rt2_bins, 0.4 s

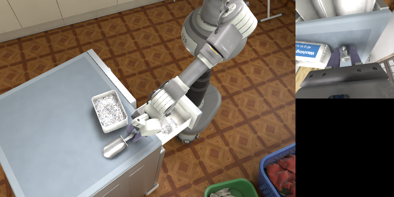R 603 380 141, 49 -4 -87, -24 95 -18, 32. Camera 719 739 1021, -22 -47 -85, -92 39 2

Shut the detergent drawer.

0 96 118 166 132 139 128 168
